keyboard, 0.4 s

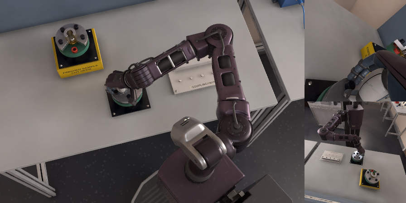R -127 1244 519, -1 100 1, -95 -2 32, 15, tips 12 25 104, 21 53 105, 5 53 105, -9 36 47, -18 35 43. Base. Camera 2195, 0 93 36, 100 0 0

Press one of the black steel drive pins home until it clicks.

> r22 z11 thumb 0 -2 0 index -1 2 0 middle 0 2 0 ring 0 -2 7 little 0 -2 5
